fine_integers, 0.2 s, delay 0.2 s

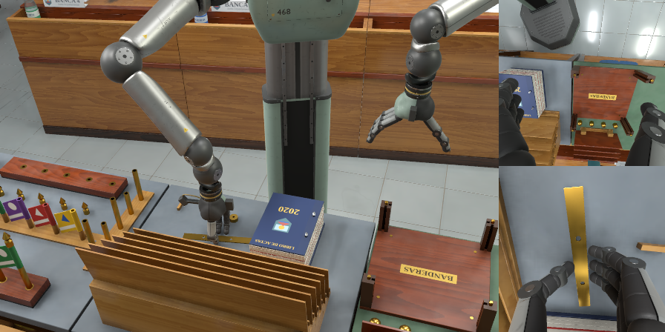R 415 -283 18, 1 0 -100, -98 20 -1, 21, tips 0 -20 145, 23 18 146, 0 19 146, -23 18 147. L 427 224 303, -2 -3 -100, 38 92 -4, 126, tips 0 93 134, 23 -90 136, 0 -91 136, -23 -91 136. Base. Camera 1560 -166 1165, -78 -1 -62, 4 100 -6
41485,-28320,1783,-19824,24218,-66,2086,0,-1997,14466,2303,1832,14634,0,1859,14639,-2303,1841,14665,42706,22382,30305,-6081,-30666,601,12610,0,9262,13423,2303,-9036,13590,0,-9072,13579,-2303,-9060,13550,0,0,0

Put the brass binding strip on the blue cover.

41515,-28303,1650,-19825,24217,-60,1155,0,-1597,14466,2303,1432,14634,0,1274,14639,-2303,1341,14665,42716,22376,30295,-6080,-30663,596,12610,0,9272,13427,2303,-9031,13595,0,-9019,13644,-2303,-9047,13565,-5,6,-2
